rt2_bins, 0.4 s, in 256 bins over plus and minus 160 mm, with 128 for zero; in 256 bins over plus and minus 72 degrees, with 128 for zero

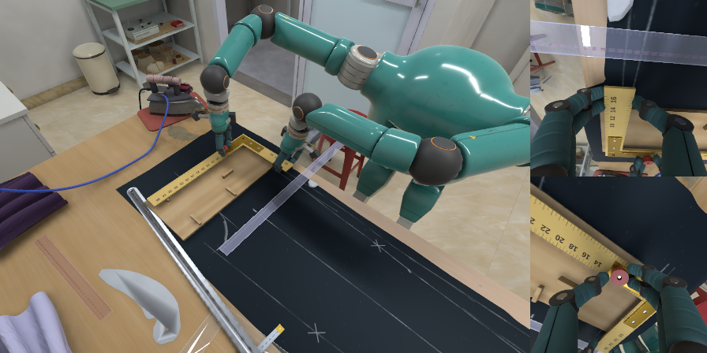R 476 -446 44, 1 0 -100, -78 -62 -1, 24, tips 0 -22 146, 12 20 147, -12 19 147. L 390 -267 26, 2 -23 -97, 100 2 1, 35, tips 0 26 145, 12 -25 146, -12 -26 146. Base. Camera 895 105 672, -49 -44 -75, -67 75 0

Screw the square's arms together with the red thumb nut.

0 128 128 128 128 128 129 192 128 127 128 128 128 128 128 130 128 128 128 128 128 128 128 215 128 128 128 128 128 128 128 128 128 128 128 128
